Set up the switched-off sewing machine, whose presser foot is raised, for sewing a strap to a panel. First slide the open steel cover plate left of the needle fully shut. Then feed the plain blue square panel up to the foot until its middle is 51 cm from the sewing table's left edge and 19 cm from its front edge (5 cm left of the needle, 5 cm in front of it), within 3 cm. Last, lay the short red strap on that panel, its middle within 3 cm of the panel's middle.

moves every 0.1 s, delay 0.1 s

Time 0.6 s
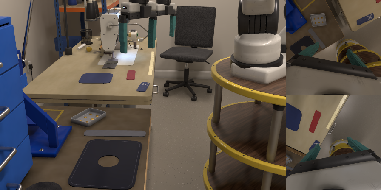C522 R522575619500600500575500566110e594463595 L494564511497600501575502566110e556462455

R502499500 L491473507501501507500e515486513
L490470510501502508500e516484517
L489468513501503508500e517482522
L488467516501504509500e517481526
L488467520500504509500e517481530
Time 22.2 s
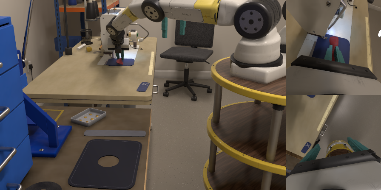C522 R535575630500600500575500566110e603459599 L468616682503576565600500496012e514533570

hold
L502499499
hold
L501499499500501500540
L501499499500501500540
L502499499500500500540
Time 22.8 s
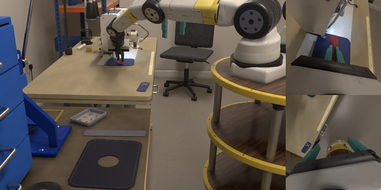C522 R535575630500600500575500566110e603459599 L468617683503575566600500495012e514535570

L502498499500500500540
L501499499500500500540
L501499499500500500527
hold
hold
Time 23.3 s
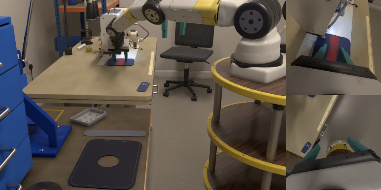C522 R535575630500600500575500566110e603459599 L468617683503576565600500495058e514535571

L502497498
L502489495
L501479490
L499473482
L499471473
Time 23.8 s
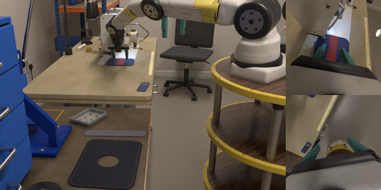C522 R535575630500600500575500566110e603459599 L468613681503575566600500495060e513529568

L499474464
L499478458500500500500
L499481456
L499482460
L500486470
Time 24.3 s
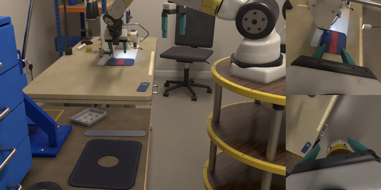C522 R535575630500600500575500566110e603459599 L466600661502575566600501496060e506508549

L500491480
L501495490
hold
hold
hold
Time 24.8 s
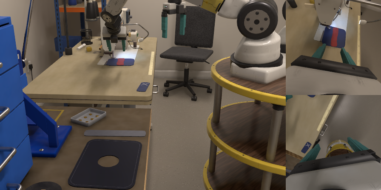C522 R535575630500600500575500566110e603459599 L466596651503575566600500496060e505502540

hold
hold
hold
hold
hold
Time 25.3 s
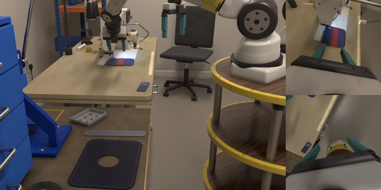C522 R535575630500600500575500566110e603459599 L466596651503575566600500496060e505502541

hold
hold
hold
hold
hold
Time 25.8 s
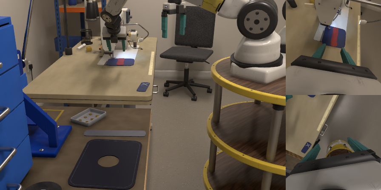C522 R535575630500600500575500566110e603459599 L466596651503576566600500496060e505502541

done
